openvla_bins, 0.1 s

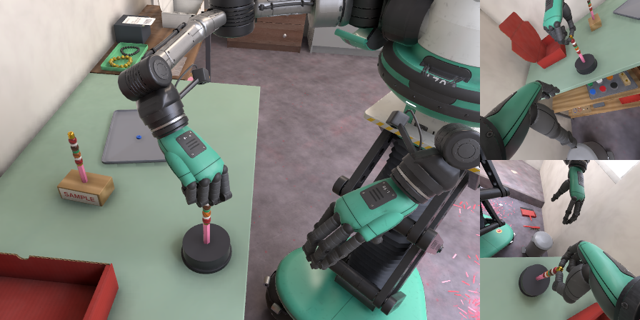R -60 67 640, -5 77 64, 78 43 -46, 1, tips 18 34 105, 19 57 107, 6 43 71, -10 40 64, -21 39 57. L 165 131 591, -6 77 64, 97 -10 21, 96, tips 15 12 123, 21 -106 124, 4 -106 125, -13 -107 122, -28 -104 102. Camera 617, 5 -77 -64

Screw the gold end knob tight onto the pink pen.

127 127 129 126 158 153 0 128 128 128 128 128 128 128 128 127 128 128 127 128 127 127 128 128 128 128 128 128 255 128 128 128 128 128 128 128 128 128 128 128 128 128 128 128
